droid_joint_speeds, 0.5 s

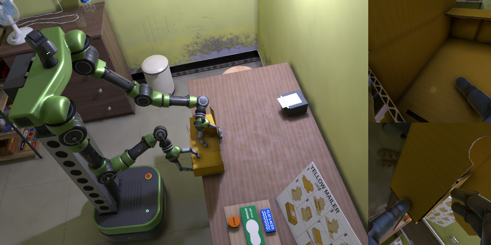R joints -26 -3 109 -43 -103 2, 547 -168 837, 83 -29 -48, 55 59 59, 60, tips 0 -38 145, 12 39 147, -12 39 147. L joints -1 31 44 67 -97 -8, 659 1 778, 45 -81 -38, -89 -45 -9, 76, tips 0 47 146, 12 -47 147, -12 -46 146. Torso joints 559. Base. Camera 704 -1132 2339, -10 63 -77, 99 -4 -16

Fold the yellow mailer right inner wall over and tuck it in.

[0.14, 0.05, 0.02, -0.08, -0.05, -0.84, 0.51, 0.000, -0.004, 0.002, 0.000, 0.000, 0.000, 0.000, 0.000, 0.000, 0.00, 0.00, 0.00, 0.00, 0.00, 0.00, 0.37, 0.000, 0.000, 0.000, 0.000, 0.000, 0.000, 0.000, 0.000, 0.000, 0.000, 0.000, 0.000, 0.000]
